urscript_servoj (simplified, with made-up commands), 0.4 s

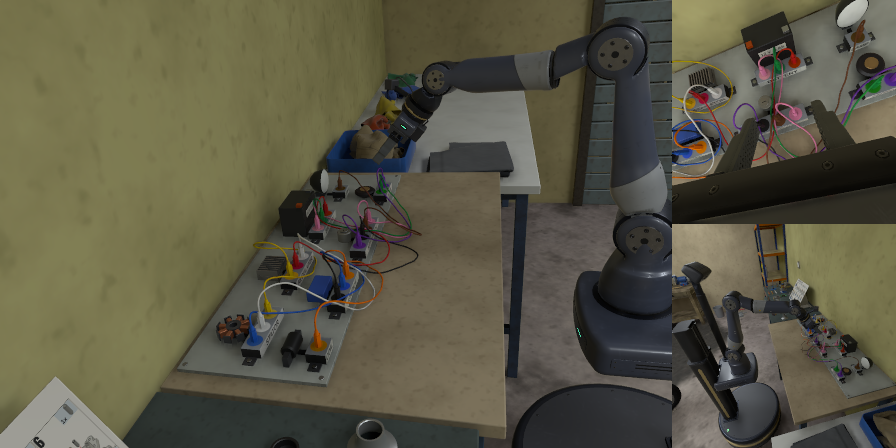R joints 15 19 76 9 46 -14, 614 -117 219, 64 -5 -77, -8 -100 -1, 60. Torso joints 392. Base. Camera 372 1089 684, 26 -85 -46, -96 -24 -11
servoj([0.2551, 0.3396, 1.3177, 0.1614, 0.8048, -0.2446])
rq_move(115)
set_torso([0.392])
set_base([0.000, 0.000, 0.0000])

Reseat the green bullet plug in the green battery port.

servoj([0.2562, 0.3447, 1.3131, 0.1622, 0.8055, -0.2466])
set_base([0.000, 0.000, 0.0002])
